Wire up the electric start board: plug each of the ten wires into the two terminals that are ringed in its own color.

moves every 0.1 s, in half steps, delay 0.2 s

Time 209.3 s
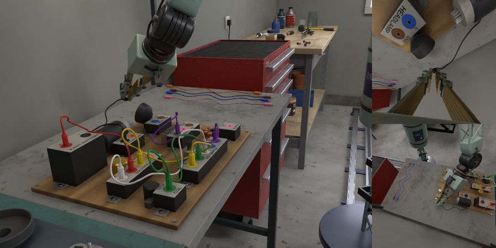C520 R447572524451565559413465466011e551421500

R467466434468534519500
R469470436468532519500
R471472437468534521500
R471474437466534520500
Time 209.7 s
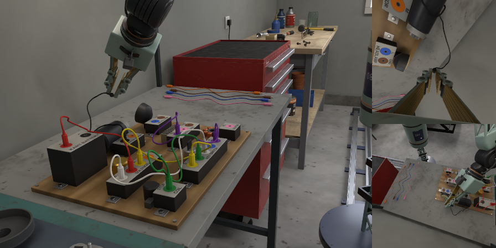C520 R440565510457572554414449499011e553420497

R473474437466534520500
R474476437466532519500
R474478437468534519500
R476480437468534519500
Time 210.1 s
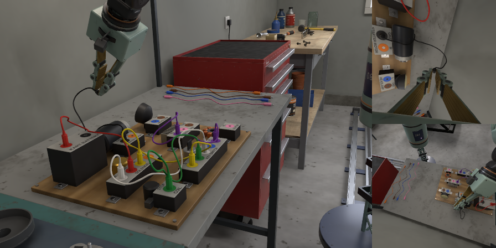C520 R434559496460578547426442534011e554421495

R478480437468534521500
R481476436466534520500
R485476434466534520500
R489476432466534519500
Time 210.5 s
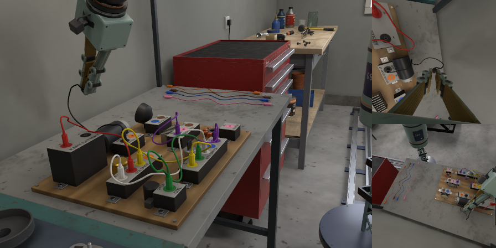C520 R429555483460583539446444564011e554423493

R503476432466532520500
R517474433466532519500
R531478433466534519500
R537482432466536517500
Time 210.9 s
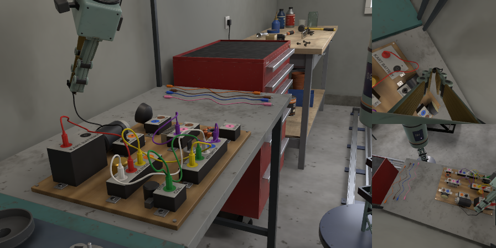C520 R427549469457585530473457586011e556421490

R542492426468536517500
R540504426468534517500
R535534437468532517500
R525562454470530515500
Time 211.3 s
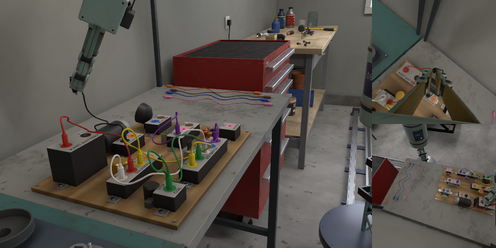C520 R435546454452585521502477597011e563413486

R515572475475524511500
R507564491483516508500
R502542498492508503500
R502528500
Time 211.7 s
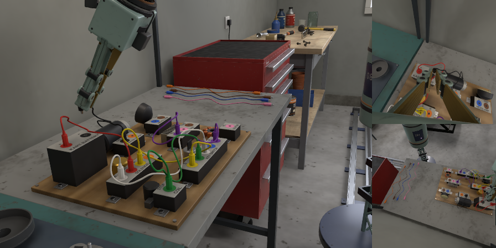C520 R440556444446583516525498597011e565414480

R500514502
R500508502
hold
hold
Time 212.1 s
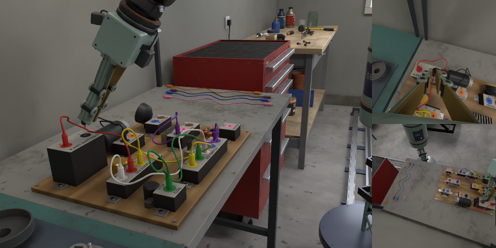C520 R440563444445583514528502596011e564418479

hold
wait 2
R502510500496500502500
R502522500494500503500
R500522500
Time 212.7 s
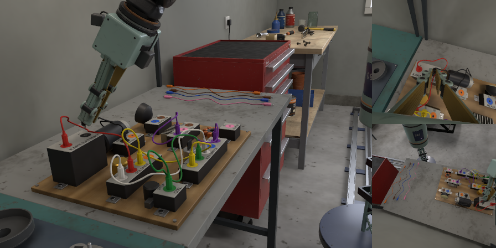C520 R440563444446583514528502596011e564418479

R498514500
R498506500
R496506502
R498508500
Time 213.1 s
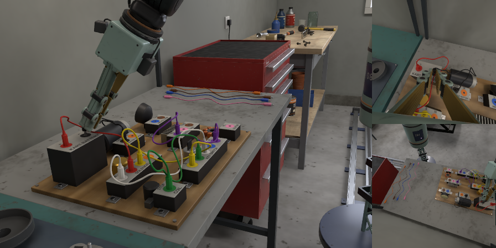C520 R440567444444582512528505596011e563419480

R500510500
R500514498
R500516498
R500518498
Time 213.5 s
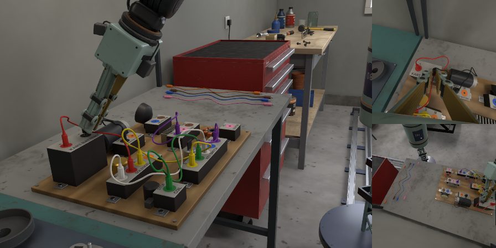C520 R440568444444582512528505596011e562420479

R498520500
R498520500
R500520500
hold
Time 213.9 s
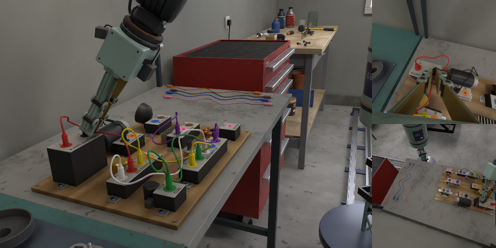C520 R440570444444582513528505596011e562421479

hold
R498512500
R498506500
R500504500
